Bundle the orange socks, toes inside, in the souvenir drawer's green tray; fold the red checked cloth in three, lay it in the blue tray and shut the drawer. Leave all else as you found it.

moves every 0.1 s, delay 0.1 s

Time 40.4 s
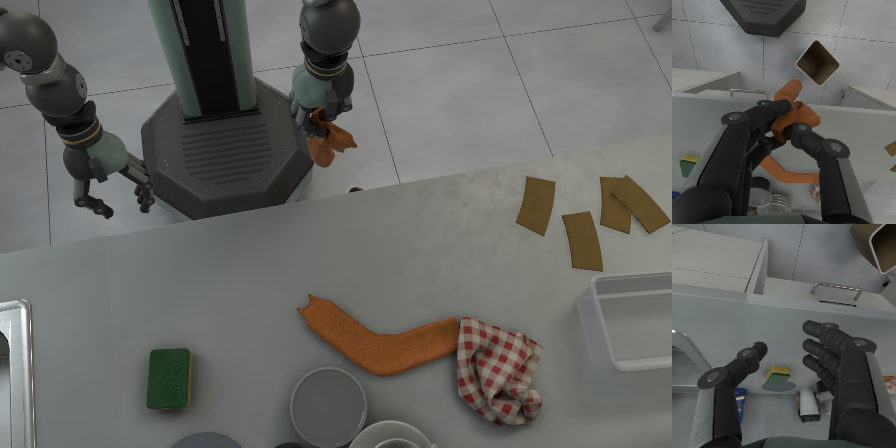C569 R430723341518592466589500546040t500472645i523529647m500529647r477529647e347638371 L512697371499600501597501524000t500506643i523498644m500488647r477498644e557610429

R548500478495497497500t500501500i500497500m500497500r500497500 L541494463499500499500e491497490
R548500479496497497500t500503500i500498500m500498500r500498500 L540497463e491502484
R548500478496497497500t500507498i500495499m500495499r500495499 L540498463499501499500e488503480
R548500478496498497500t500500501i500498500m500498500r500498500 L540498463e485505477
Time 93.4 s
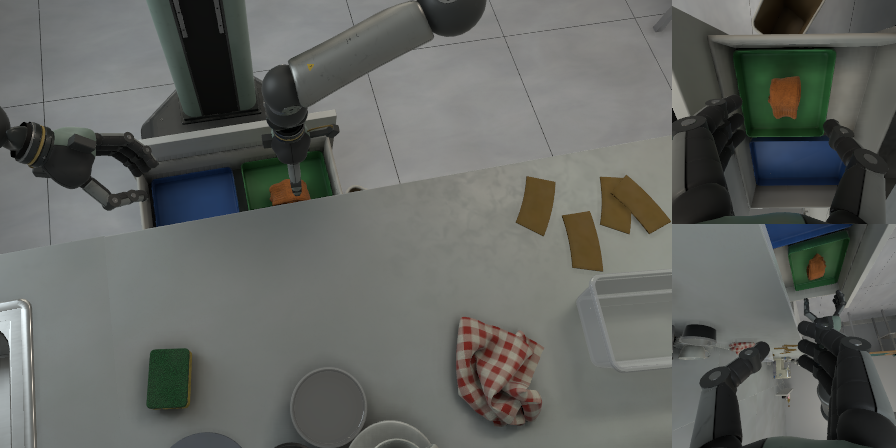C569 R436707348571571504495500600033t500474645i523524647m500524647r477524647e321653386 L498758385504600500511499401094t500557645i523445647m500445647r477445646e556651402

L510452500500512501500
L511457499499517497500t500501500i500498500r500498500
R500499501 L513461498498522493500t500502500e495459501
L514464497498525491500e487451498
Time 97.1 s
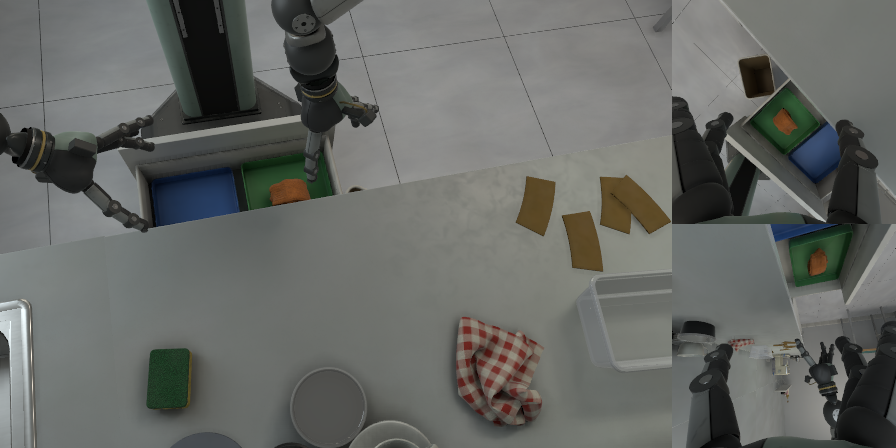C569 R437707346573568505494500600119t500430646i523601630m500566649r477601630e322654386 L518722372523596483442500418117t500570647i523400631m500435649r477399630e557616411

R505498497500499497500t500502499m500501498 L521496477497504497500t500499498m500499498r500499499
R505499497501499497500t500503499m500498499 L521496476498504497500t500498499m500502499
R504499497501499497500t500504499m500496499 L521495476498504497500t500497499m500503499e501499502
R504499497500499496500t500504500m500496500 L521495477497504497500t500496500m500504500e502499503
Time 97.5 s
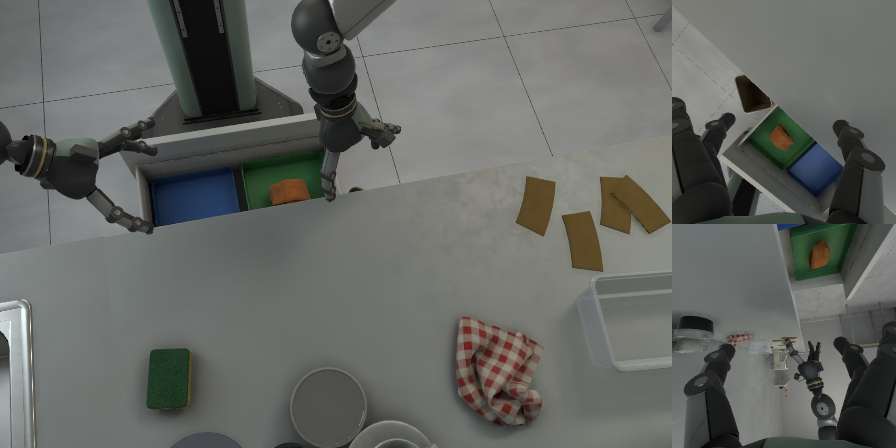C569 R439706344576564507492499600115t500433645i523602629m500565647r477603629e323655385 L526720361526594479438500422114t500567645i523397629m500436647r477400632e559616413

R504499497500500496500t500503500m500495500 L520495477497504497500t500496500m500504500e502501502
R504499497500500497500t500504500m500495500 L520496477497504497500t500496500m500505500e502502501
R504498497500499497500m500495500 L521496477497504498500e502502501
R505498497501499497500t500504500m500495500 L521496477497504498500t500496500m500504500e502503500
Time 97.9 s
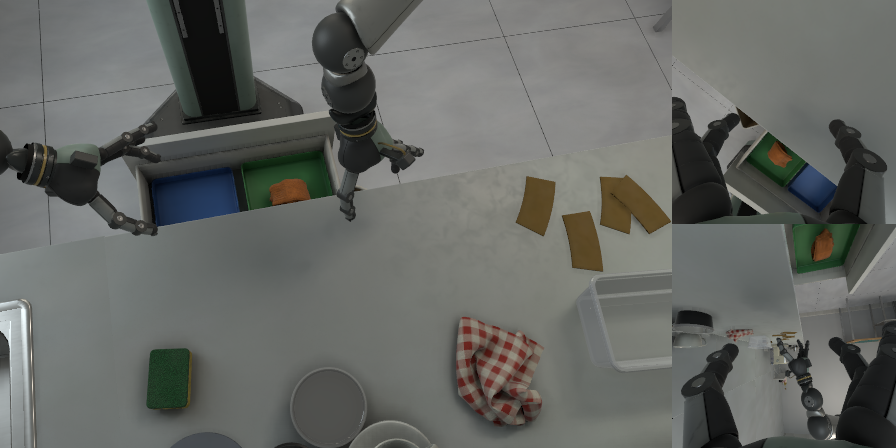C569 R441706342580560507491500600105t500437645i523602629m500559647r477603629e323656385 L535718350528592474433499426104t500563645i523397629m500441647r477400631e560616414

R505499497501499497500t500506500m500495500 L521497477497504497500m500505500e505511499
R504499497500499497500t500504500m500495500 L520498477498505497500t500496500m500505500e505515498
R504499497500499497500t500506500m500495500 L520499478498504497500t500493500m500505500
R504499497500500497500t500508500m500495500 L520499478497504497500t500496500m500505500e502510498
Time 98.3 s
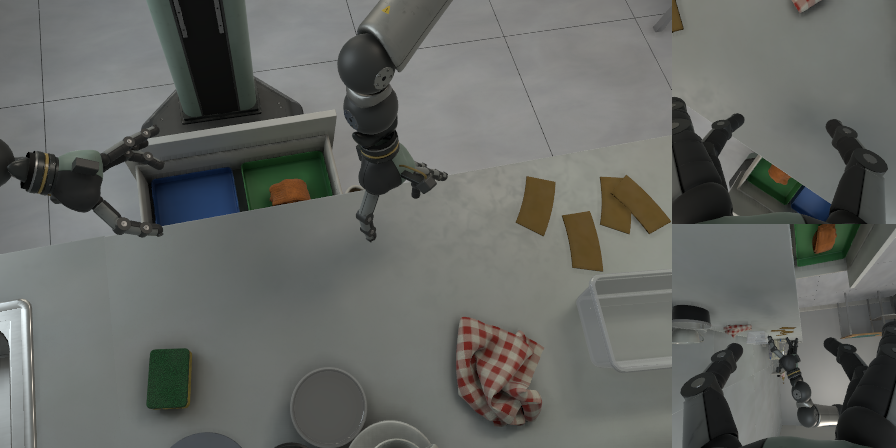C569 R443706341582557509490500599095t500441645i523602629m500554647r477603629e324657384 L542718341529591470429500430095t500559645i523397629m500446647r477400631e562619414

R504499498500500497500t500509500m500495500 L519501479497504497500t500494500m500505500e502511497
R504498498500499496500t500503500i500498502m500490500r500498502 L520502479497504497500t500492500m500505500e501511496
R505498497500499496500t500511500i500496504m500476498r500494505 L522504476497503498500t500491500m500505500e501515494
R504499496501499497500t500498500i500501500m500499500r500501500 L524506474498502498500t500496500i500502502m500510500r500499499e499517492
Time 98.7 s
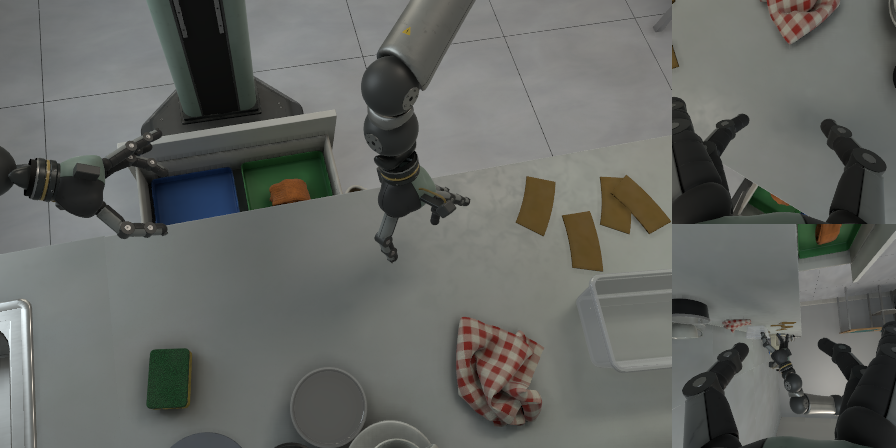C569 R445706339585552510489500599074t500450645i523601630m500540646r477601631e325659383 L552719329531588464425500434080t500551645i523397629m500453647r477400631e563625412

R505499497501499497500t500500499m500503500 L524508474498501498500t500503500i500500499m500501500r500498498e495516488
R504499497500499497500t500502499m500504500 L524509474498501498500t500501500m500502500
R504499497500500497500m500498500 L524510475498501498500t500497500m500503500
R504499497500500497500t500507500m500496500 L524512476498501498500t500492500i500498498m500505500
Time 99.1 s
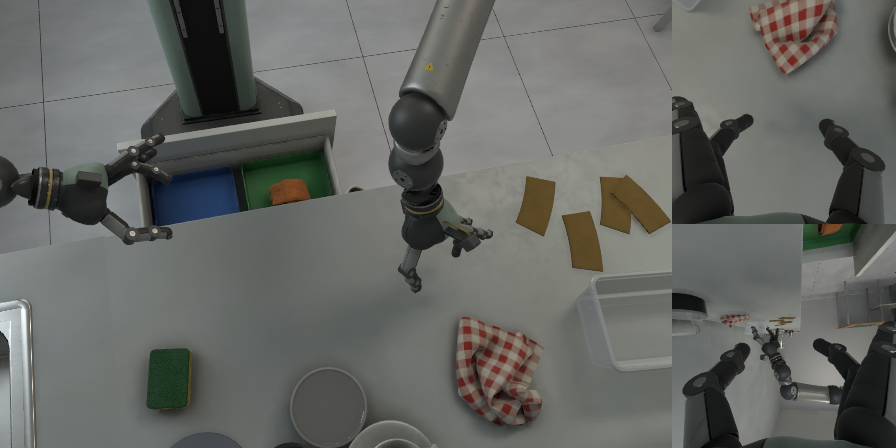C569 R447705337587548511487500599072t500452645i523601630m500541646r477602629e327660382 L562723316533587462424501435076t500551645i523401632m500457647r477400632e561631408

R504499497500499496500m500496500 L524514476498501498500t500489500m500505500
R504498497501499496500t500506500m500495500 L524514475498501498500t500497500m500505500e488524483
R504499497501499497500t500505500m500495500 L523513476498501498500t500490499i500499499m500518497r500500499e487526483
R504499497500499497500t500506500m500495500 L521512478499501498500t500500499i500496497m500502500r500497497
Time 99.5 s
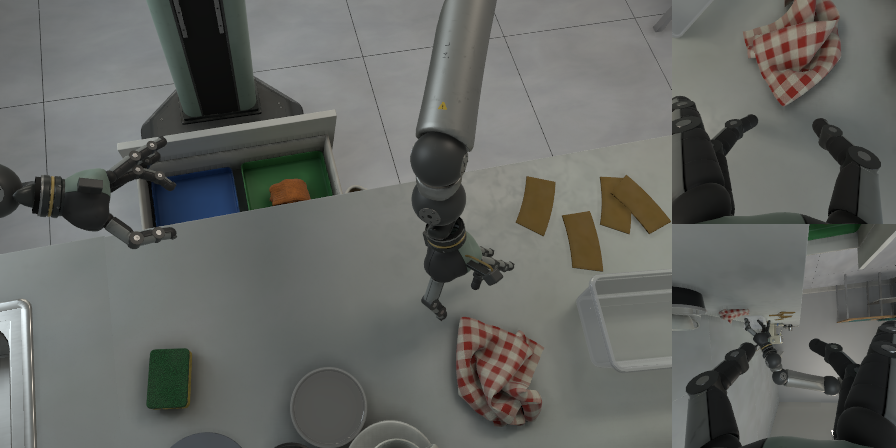C569 R448705335589544512486500599062t500457645i523601630m500537646r477603629e328661381 L571729306535585461423502436063t500543645i523401632m500463647r477400632e557637404

R504499497500500497500m500495500 L517509482498501498500t500497500m500501501
R504498497500500497500t500506500m500495500 L512506488t500496500
R504498498500499497500m500495500 L506503495499500499500
R505498498500499497500t500506500m500495500 Lt500495500
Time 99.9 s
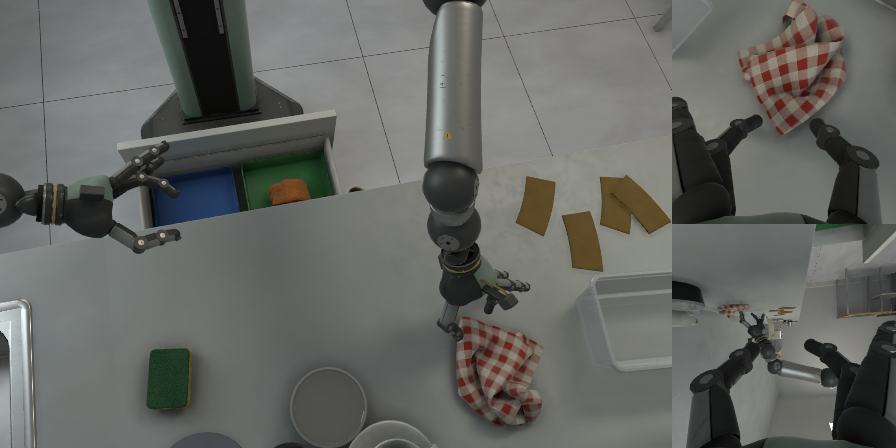C569 R450705333591540514485500599049t500464645i523601630m500530646r477603629e330663380 L578733298536584459422502437053t500538645i523398629m500467647r477401632e551645398

R504499497501499497500t500505500m500495500 L500499502t500495499i500502502m500508498r500498498
R503499497501499497500t500505500m500495500 Lt500498500i500500499m500500499
R503499498500500497500t500505500 Lm500498500
R503499498500500498500t500505500
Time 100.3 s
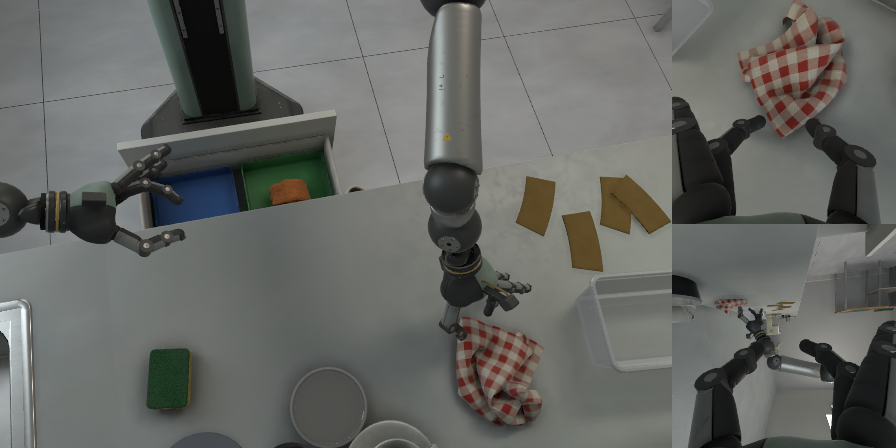C569 R452705332592536515484500599040t500468645i523601630m500525646r477603629e331665379 L578733298536584459422503437047t500535645i523399631m500470646r477402633e551645398

Rt500505500 Li500498498r500497498
Rt500504499i500501499m500493498r500499501 Li500498498
Rt500508498i500498502m500487496r500495504 Lr500496496
Rt500501500i500501499m500501500r500501500 Lr500497497
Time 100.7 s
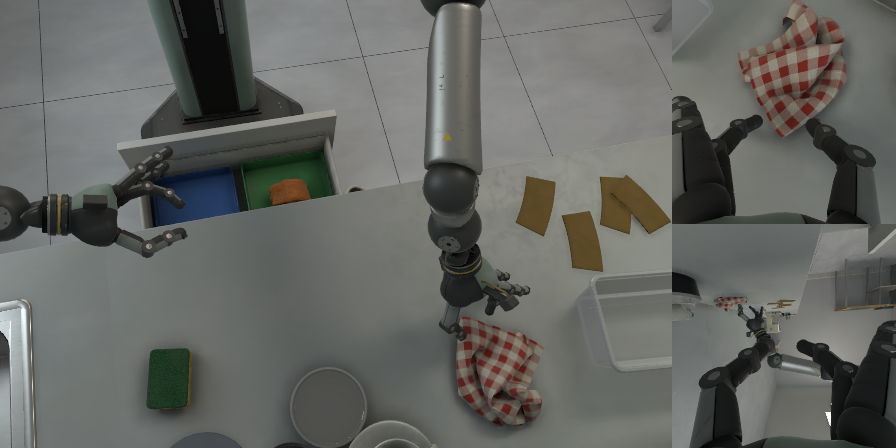C569 R452704331593535515484500599026t500474644i523600631m500518645r477601630e332665378 L578733298536584459422503437050t500535645i523402633m500467647r477400631e551645398

Rt500500501i500502498m500506502 Li500498498
Rr500502498 Li500495496
Ri500503497
R499499501 L499499502i500494494
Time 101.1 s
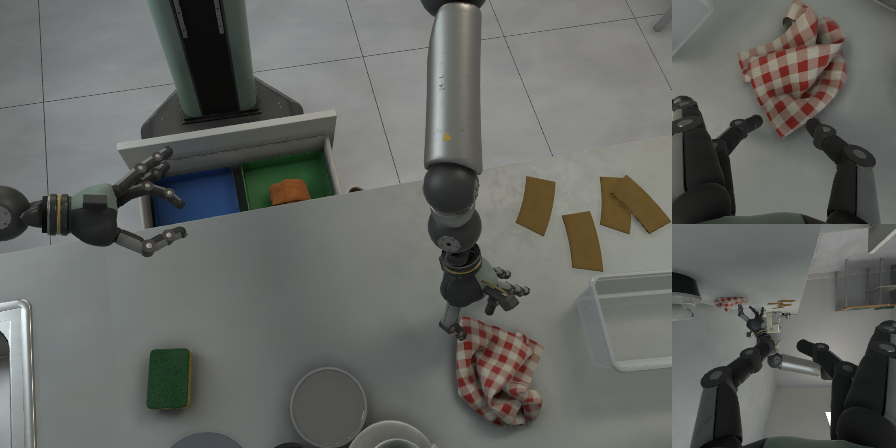C569 R452705331593535515484500599031t500474645i523600631m500523646r477602629e332665378 L578733298536584459422503437050t500535645i523402633m500467647r477398629e551644398

Li500497497
Li500497497
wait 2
L500502501
L500506500t500501500m500498500
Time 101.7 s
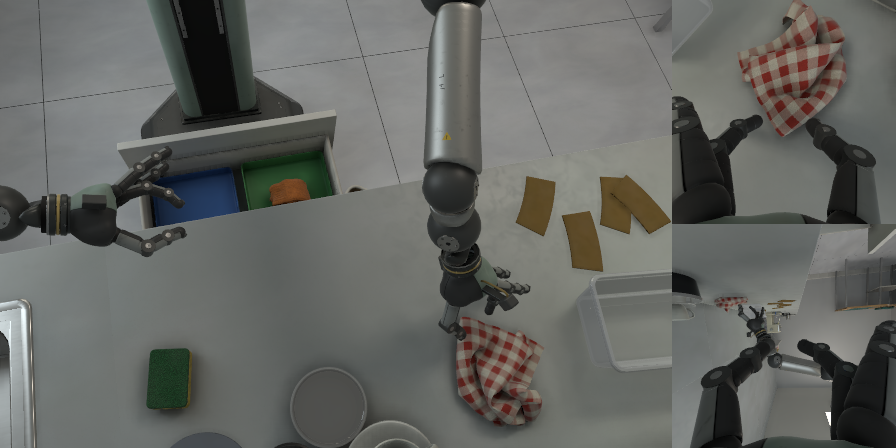C569 R452704331593535515484500599032t500474645i523600631m500524647r477602629e332665378 L578733299536584459422503437050t500535645i523400631m500467647r477398629e551645398

L499510500
L499513499
L500515499t500501500
L500514500t500502500m500499500
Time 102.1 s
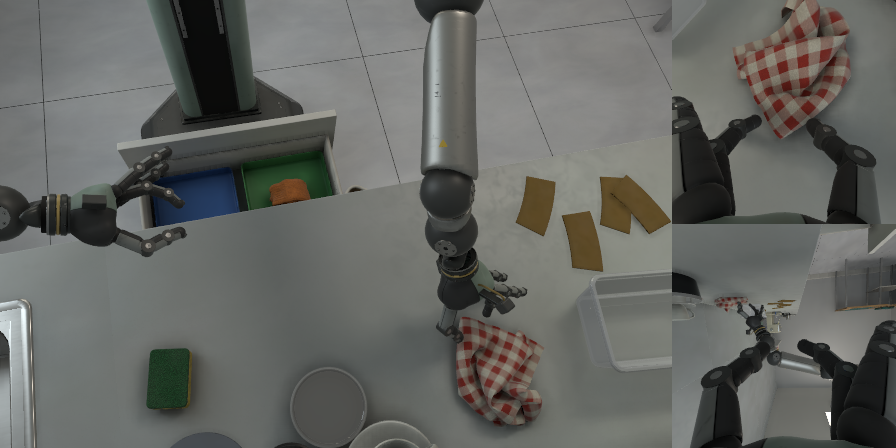C569 R452704331593535515484500599032t500474645i523600631m500524647r477602629e332665378 L577737298536584459422503437052t500536645i523400631m500466647r477398629e550647397

L499510500
L499507500m500499500
L500503501
hold
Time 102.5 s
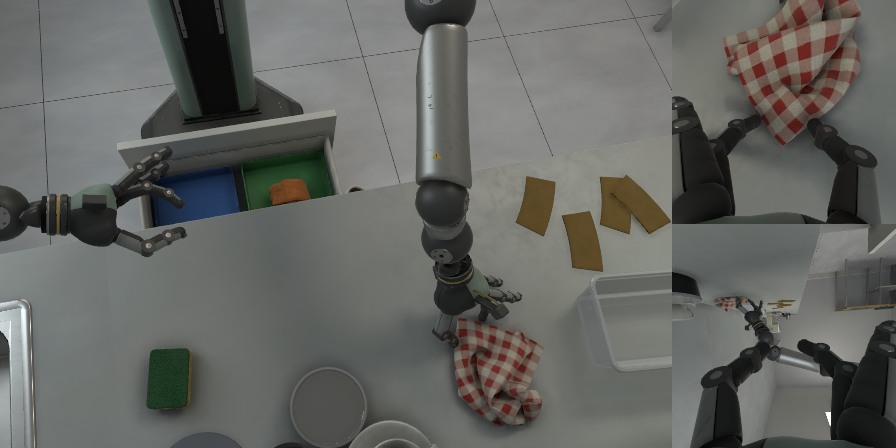C569 R452704331593535515484500599032t500474645i523600631m500524647r477602629e332665378 L577742297536584459422503437054t500537645i523400631m500465647r477398629e547651396

hold
Lt500498500i500498498m500502500
Lt500495500m500505500
Lt500491500m500508500
R500499501 Lt500488500m500511500
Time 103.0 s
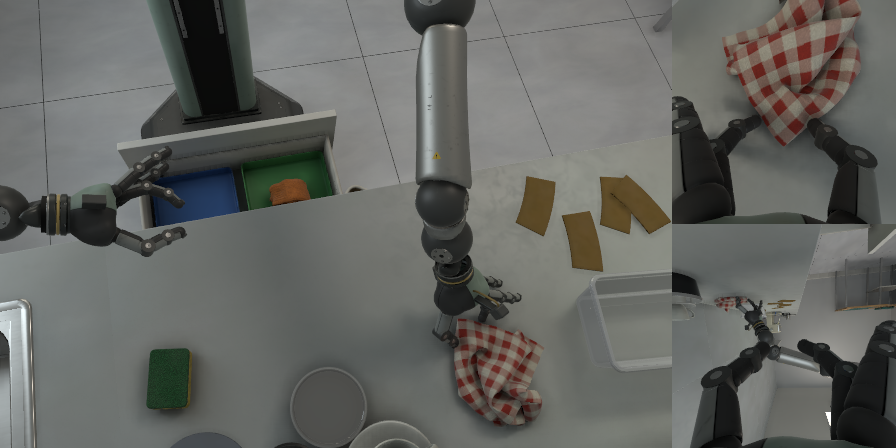C569 R452704331593535515484500599032t500474645i523600631m500524647r477602629e332665378 L577743297536584458422502437050t500536645i523400632m500468647r477398629e548651396

Lt500488500m500512500
Lt500488500m500512500
Lt500488500m500505500
Lt500494500m500505500
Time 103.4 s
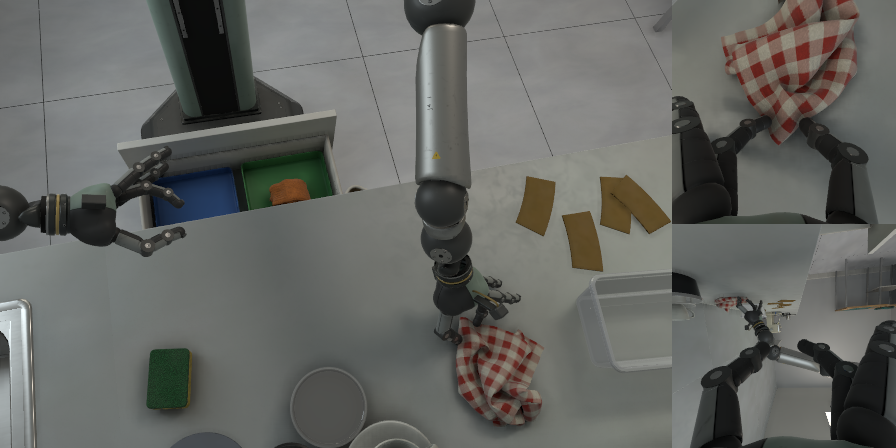C569 R452704331593535515484500599032t500474645i523600631m500524647r477602629e332665378 L577742297536584458422502437026t500524645i523400632m500481647r477398629e548651396

Lt500494500m500504500
Lt500496499m500505499
Lt500491497i500500499m500512496r500504504
Lt500486495i500503503m500518492r500506505
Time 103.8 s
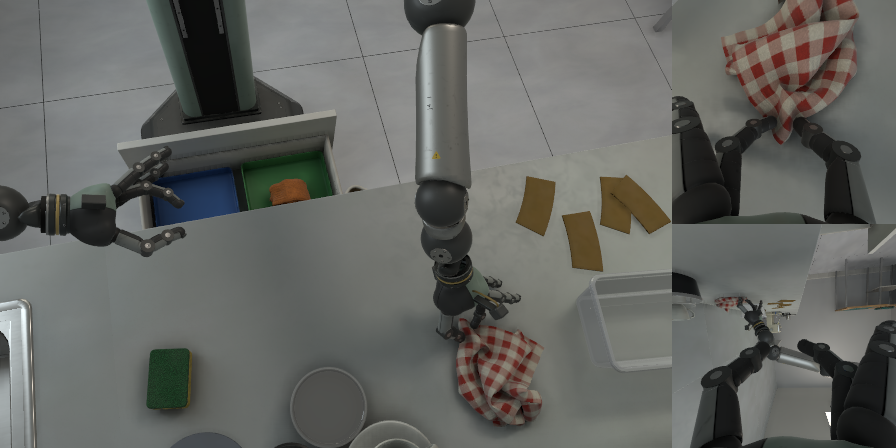C569 R452704331593535515484500599032t500474645i523600631m500524647r477602629e332665378 L577742297536584458422502437015t500519645i523400632m500486646r477398629e548651396

Li500505504m500516493r500506505
Lt500490496i500506504m500511495r500506505
Lt500491497i500505504r500506505
Lt500493498i500506504m500508497r500507505
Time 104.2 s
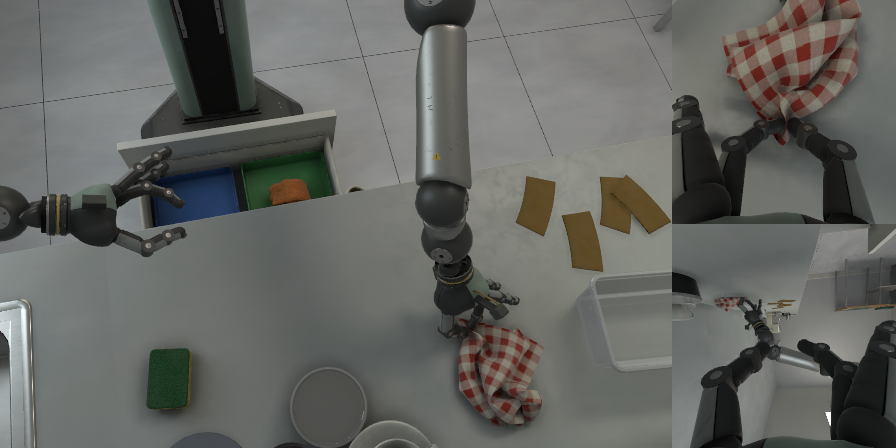C569 R452704331593535515484500599032t500474645i523600631m500524647r477602629e332665378 L577743297536584459422502437000t500512643i523406637m500495643r477404635e548652396

Lt500497500i500507504m500503500
Li500504502m500502500
Lt500496499i500503502m500504499r500504503
R501499501500500499500 L499498501t500494498i500505502m500507498r500505503
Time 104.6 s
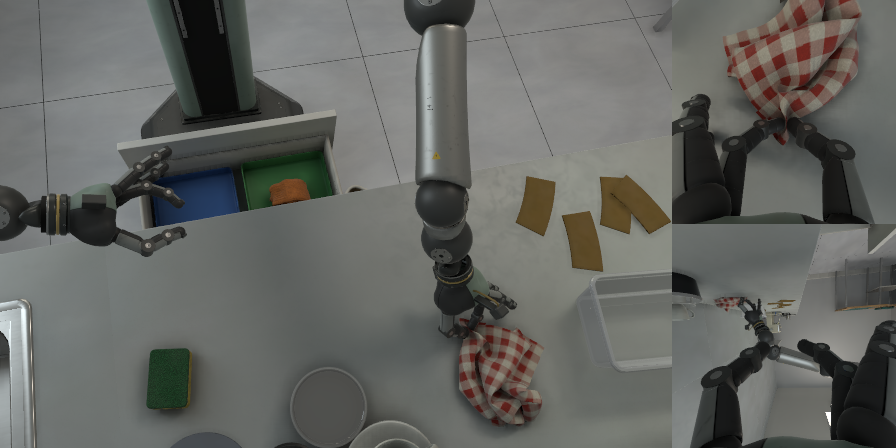C569 R452704331593535515484500599032t500474645i523600631m500524647r477602629e332665378 L577743297536584459422503437000t500512644i523414641m500494644r477410639e547652396

R502497500500503497500 L497490503499502500500i500504502m500508497r500504502
R505495500500507494500 L493479505498504500500t500492497m500509496r500502501
R509492500500511490500 L490465508496505499500t500493497i500504502m500507497r500503502
R512490500500515487500e492517513 L487455511495507499500t500496498m500504499r500504502e526473523
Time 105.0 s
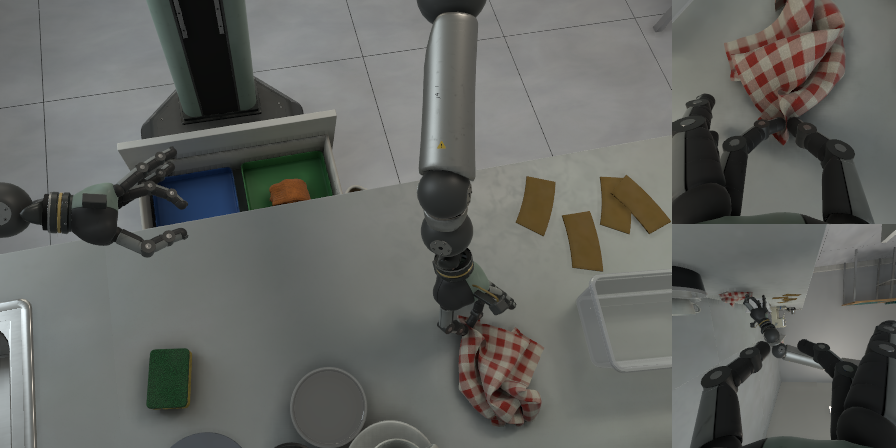C569 R454703330595529508491501600032t500474645i523600631m500524647r477602629e330667380 L575737298535583456420502440000t500512644i523418643m500494644r477413641e551648398

R512489499499516486500 L485451511495508499500i500503501r500502501
R512489499500516486500t500501500i500502498m500499500 L484450511495509500500t500495498
R510491498500513488500i500504497 L481451511496509500500t500494497m500507497r500502501
R507494499500509491500 L479452512496509499500t500492497m500509496
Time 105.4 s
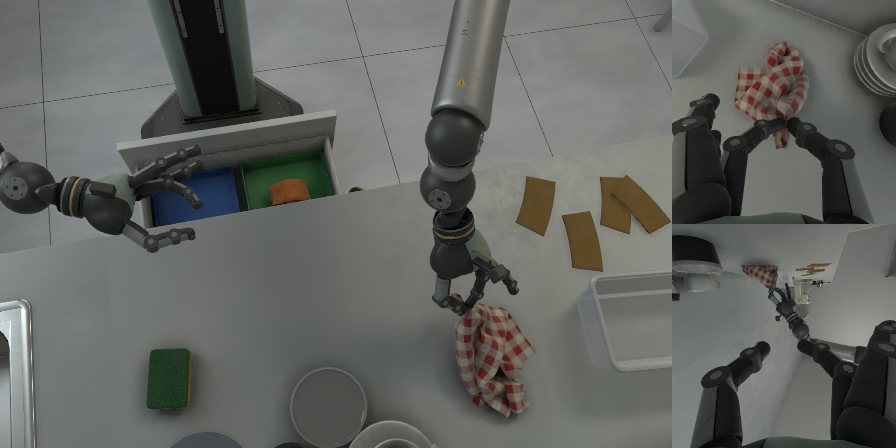C569 R460698329598508484516501599031t500475645i523601631m500523647r477602629e328677387 L568713304529578445412498452000t500512644i523422645m500494644r477416643e565632412

R503496500500505495500i500502498 L477453513495510499500t500491496m500511495
L476453514494510499500t500490496i500501500m500512494r500502501
L473454514494510499500t500489495m500514493
L471457515494510499500t500490496m500512494
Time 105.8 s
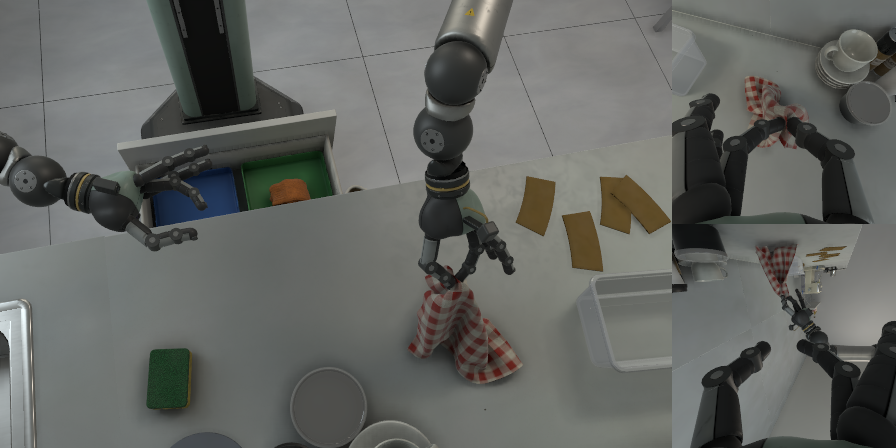C569 R460697328598503480520500598030t500475645i523603629m500523646r477602629e328679388 L557693309521572434406496465000t500512644i523423645m500494644r477419644e571624424

L470458515494511499500t500489495m500514493r500501500
L470458515494511499500t500490496m500512494e506487520
L470458515494511499500t500491496m500510495r500502500e504487518
L469457516494511499500t500495498i500500501m500505498r500503501e503489517
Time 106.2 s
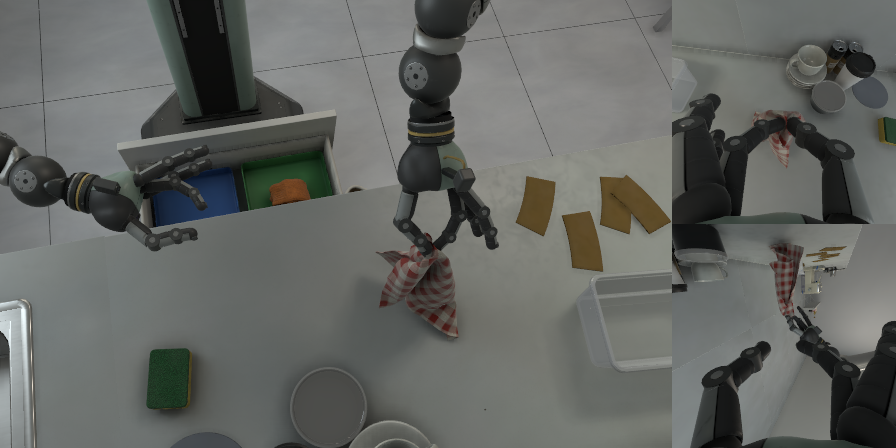C569 R461697328598503480520500598030t500475645i523603629m500523646r477602629e328679388 L546677315513566426402496479000t500512644i523423645m500494644r477420644e574620431

L469458516494510499500t500496499i500499500m500504499r500501500e503491516
L470458515494510499500i500499500r500499500e502491514
L470457515494511499500i500498499e501491513
L471458515495511499500t500495498m500505498
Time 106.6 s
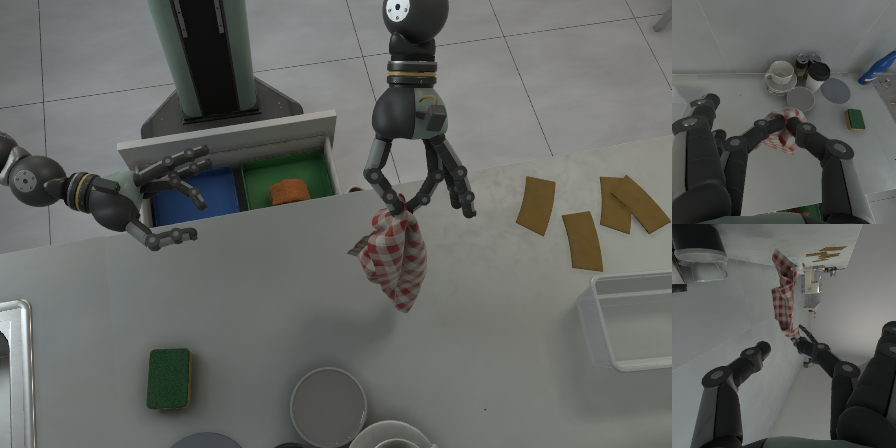C569 R460697328598503480520500598030t500475645i523603629m500523646r477602629e328678388 L532659322501559419400496495000t500512644i523422645m500494645r477421645e576615439

L470458515495511499500r500499500
L469457515494511499500
L470459515494510499500
L472460515494510499500
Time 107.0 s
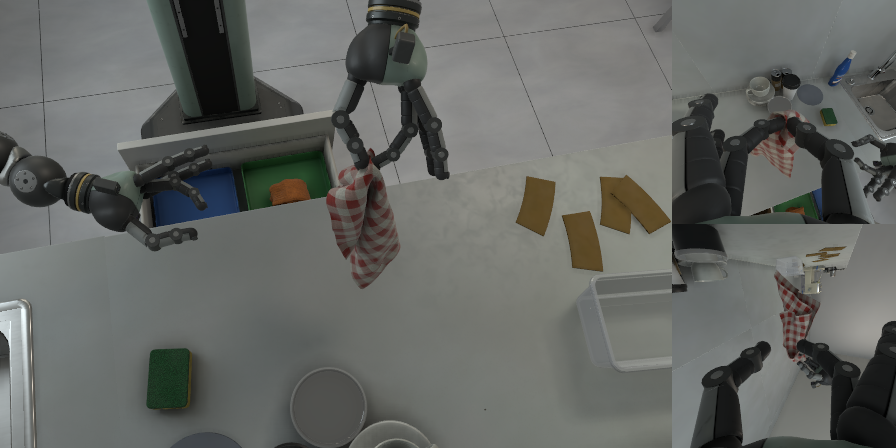C569 R460697328598503480520500598030t500475645i523603629m500523646r477602629e328679388 L518639329488551415401498513000t500512644i523420644m500494645r477420644e576611445

L477467512495508499500r500500499e497491507
L484476509496506499500
L491487505
hold
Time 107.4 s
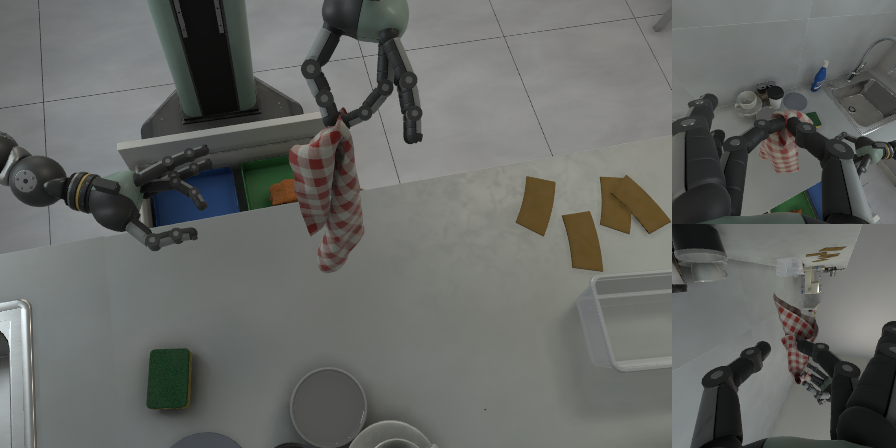C569 R460697328598503480520500598030t500475645i523603629m500523646r477602629e328679388 L511628333481547414402500522000t500512644i523420644m500494645r477420644e576608448

hold
hold
hold
hold
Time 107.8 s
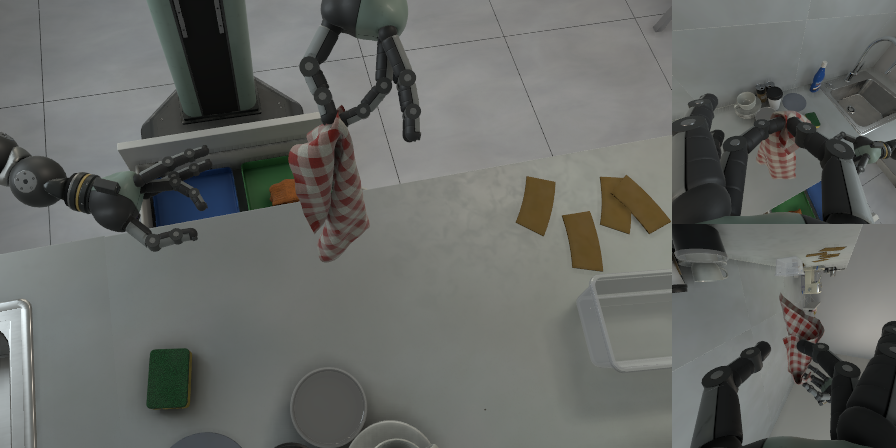C569 R460697328598503480520500598030t500475645i523603629m500523646r477602629e328679388 L511628333481547414402500522000t500512644i523420644m500494645r477420643e576608448

hold
hold
hold
hold
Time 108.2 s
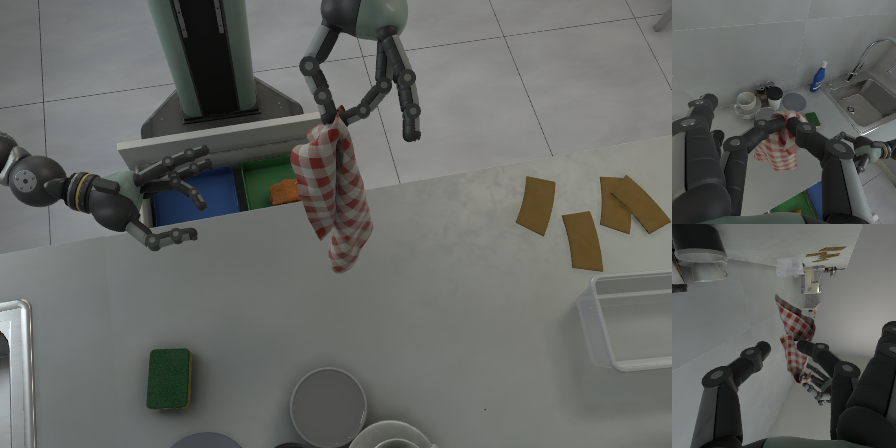C569 R460697328598503480520500598030t500475645i523603629m500523646r477602629e328679388 L511628333481547414402500522000t500512644i523420644m500494645r477420643e576608448

hold
hold
hold
hold
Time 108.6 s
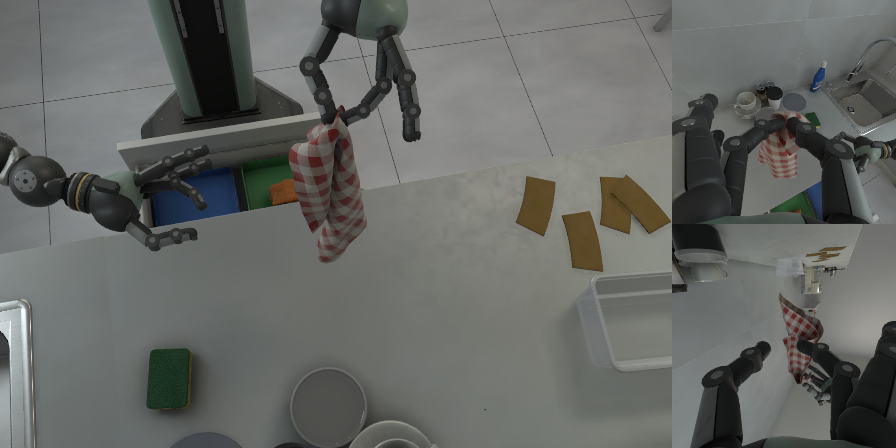C569 R460697328598503480520500598030t500475645i523603629m500523646r477602629e328679388 L511628333481547414402500522000t500512644i523420644m500494645r477420643e576608448

hold
hold
hold
hold
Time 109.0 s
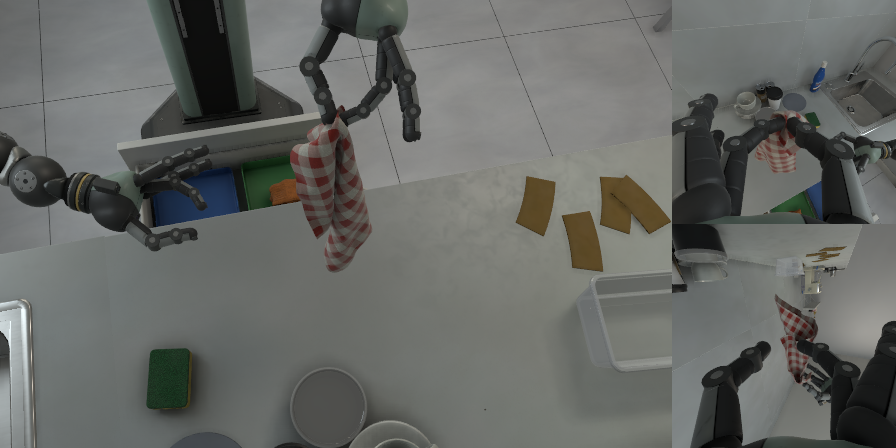C569 R460697328598503480520500598030t500475645i523603629m500523646r477602629e328679388 L511628333481547414402500522000t500512644i523420644m500494645r477420643e576608448

hold
hold
hold
hold
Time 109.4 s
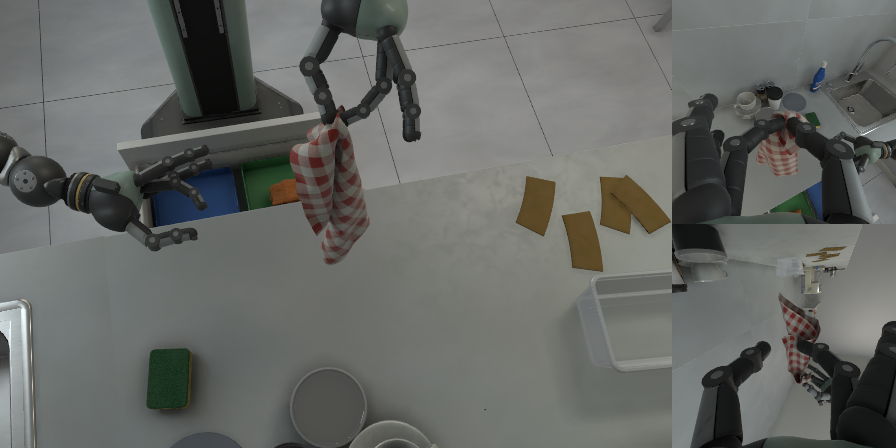C569 R460697328598503480520500598030t500475645i523603629m500523646r477602629e328679388 L511628333481547414402500522000t500512644i523420644m500494645r477420643e576608448

hold
hold
hold
hold
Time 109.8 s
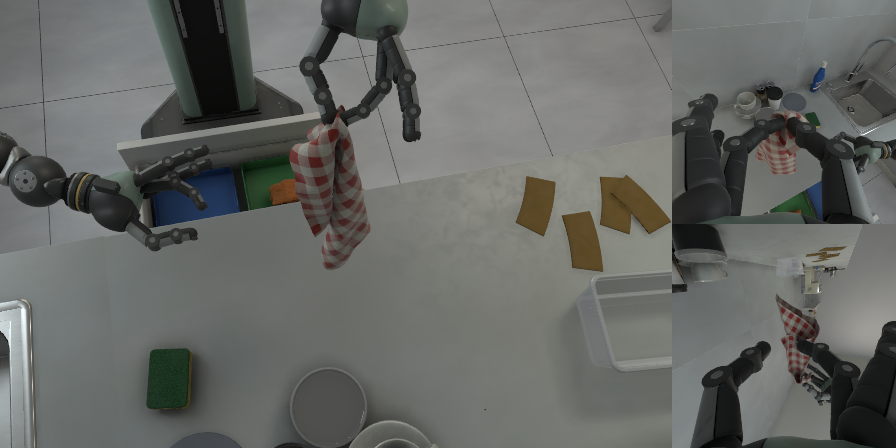C569 R460697328598503480520500598030t500475645i523603629m500523646r477602629e328679388 L511628333481547414402500522000t500512644i523420644m500494645r477420643e576608448

hold
hold
hold
hold
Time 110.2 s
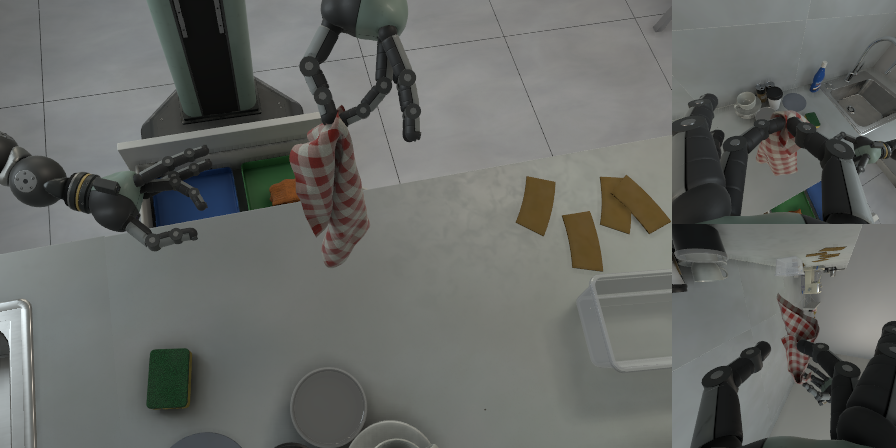C569 R460697328598503480520500598030t500475645i523603629m500523646r477602629e328679388 L511628333481547414402500522000t500512644i523420644m500494645r477420643e576608448

hold
hold
hold
hold
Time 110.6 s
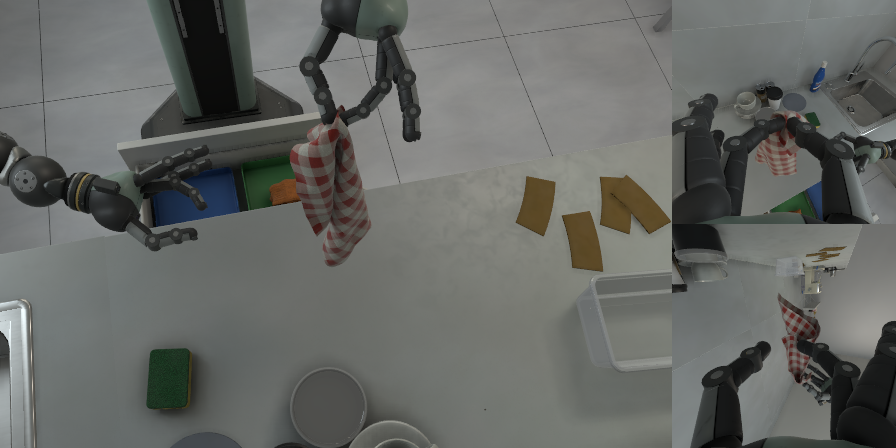C569 R460697328598503480520500598030t500475645i523603629m500523646r477602629e328679388 L511628333481547414402500522000t500512644i523420644m500494645r477420643e576608448

hold
hold
hold
R503497500498498499500 L499498503500506500500
R507494500495495497500 L499498505500512500500
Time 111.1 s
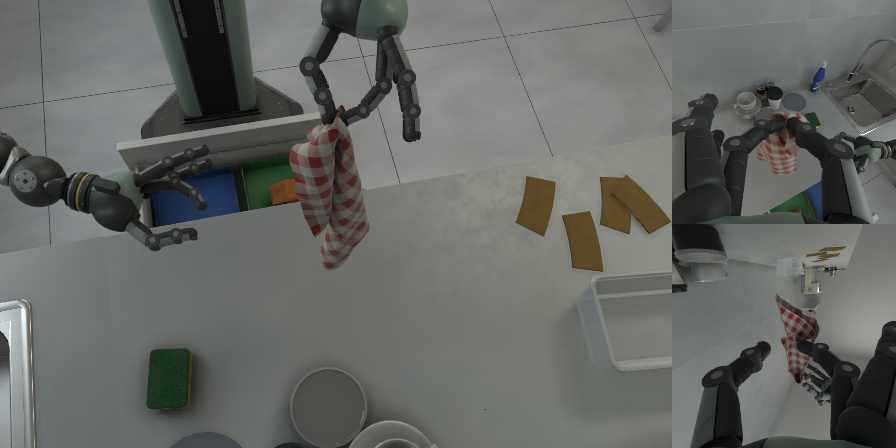C569 R461697328598503480520500598030t500475645i523603629m500523646r477602629e328679387 L511628333480547414403500523000t500512644i523420644m500494645r477420643e576609448

R512490499492492495500 L501499506500514500500
R515488498490490494500 L501500506500514500500
R516487497489489493500 L500499505499514500500
R516486497489489492500 L499499505499513500500
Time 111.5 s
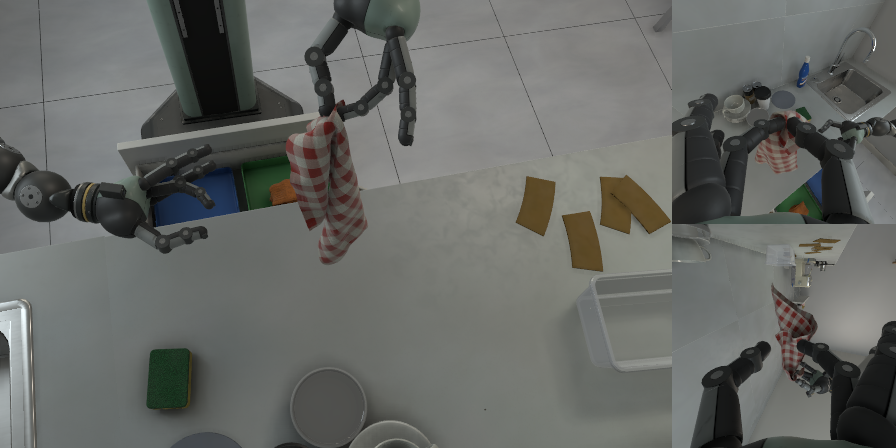C569 R465693327599496491510510599030t500475645i523603629m500523646r477602629e333680383 L511628335465547419408500540000t500512644i523420644m500494645r477420643e579614451

R517486497489489492500 L500499505500513500500
R517486498489489493500t500501500m500499500 L499499506500514500500
R517486498489488493500 L500499506500514500500
R516485497490489493500 L500499505500513500500
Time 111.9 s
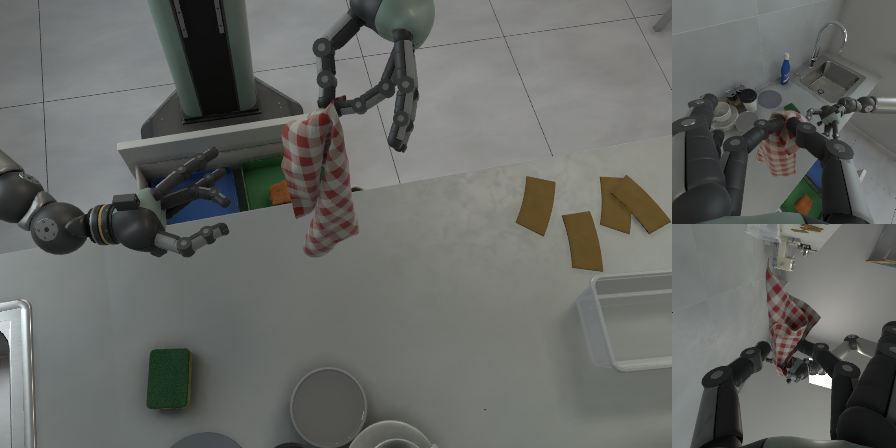C569 R473687326598484512493529596029t500476645i523603629m500522646r477602629e348681374 L510628337448547429420501560000t500512644i523420644m500494645r477420643e582619453

R516485497490489493500 L499499505500513500500
R515487497490489493500 L498499505500513500500
R512489498491492494500 L498499503500508501500
R509492499494494496500 L499499502500503501500
